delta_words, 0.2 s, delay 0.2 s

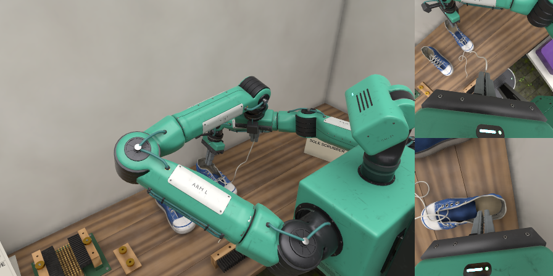R -28 989 1172, -24 96 -14, -54 -1 84, 4. L 132 647 883, 9 95 29, 97 -1 -25, 2. Base. Camera 1073, -2 59 81, 100 3 0

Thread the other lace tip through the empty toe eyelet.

R right 52 up 69 away 23 tipnear 5 tipleft 7 open 9 L right 14 down 72 away 69 tipnear 4 ccw 4 tipleft 1 close 2 B500500500
